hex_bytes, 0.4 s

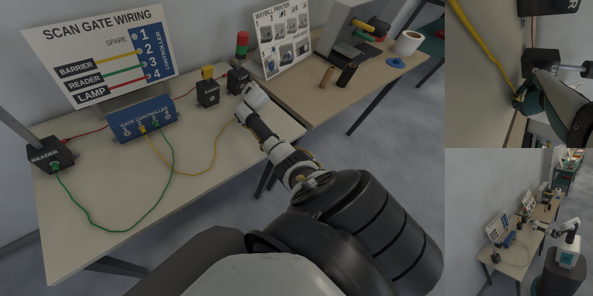R 178 599 718, 58 67 47, -63 0 78, 2, tips 15 34 124, 16 58 126, 7 43 71, -10 40 63, -21 39 56. Base. Head -40 52. Camera 612, 3 81 59, 100 -3 0

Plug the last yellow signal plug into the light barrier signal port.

73C7FF744800800800FFF7F87D881980381D80F8018027CE8027FE7CE7FC7F77DE800800800800800
